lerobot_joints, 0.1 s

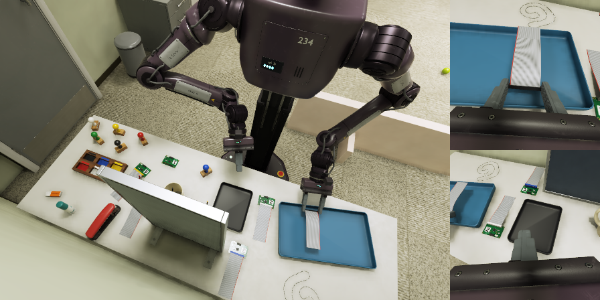R joints 34 46 -118 126 61 -47 -151, 312 -45 939, 68 33 -66, 44 -90 0, 0. L joints -38 37 -32 106 41 -19 -147, 324 278 826, 76 16 -62, 20 -98 0, 54. Torso joints 867. Base. Camera 697 21 1741, -48 -16 -87, -35 94 2
{"right_j1.pos": 33.5, "right_j2.pos": 45.5, "right_j3.pos": -117.7, "right_j4.pos": 125.5, "right_j5.pos": 61.0, "right_j6.pos": -47.4, "right_j7.pos": -151.0, "right_grip.pos": 0, "left_j1.pos": -37.7, "left_j2.pos": 37.1, "left_j3.pos": -32.0, "left_j4.pos": 105.9, "left_j5.pos": 41.0, "left_j6.pos": -19.0, "left_j7.pos": -146.6, "left_grip.pos": 49, "t1.pos": 867.3, "forward.pos": 0.0, "left.pos": 0.0, "turn_left.pos": 0.0}

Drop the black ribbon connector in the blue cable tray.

{"right_j1.pos": 33.5, "right_j2.pos": 45.5, "right_j3.pos": -117.7, "right_j4.pos": 125.5, "right_j5.pos": 61.0, "right_j6.pos": -47.3, "right_j7.pos": -151.0, "right_grip.pos": 0, "left_j1.pos": -37.4, "left_j2.pos": 37.1, "left_j3.pos": -32.3, "left_j4.pos": 105.2, "left_j5.pos": 40.6, "left_j6.pos": -18.5, "left_j7.pos": -146.5, "left_grip.pos": 66, "t1.pos": 867.4, "forward.pos": 0.0, "left.pos": 0.1, "turn_left.pos": 0.0}
